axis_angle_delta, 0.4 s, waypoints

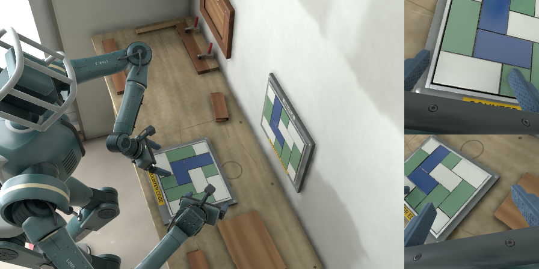R 525 -156 152, 34 67 -65, 89 -45 0, 104. L 398 83 48, 64 14 -76, 22 -97 0, 109. Base. Camera 381 -977 1562, 9 60 -79, 99 -12 2

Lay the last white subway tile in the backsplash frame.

right position: 0.0 0.0 0.0
left position: -3.1 0.3 7.2; gripper: 11.0
base: 0.0 0.0 0.0
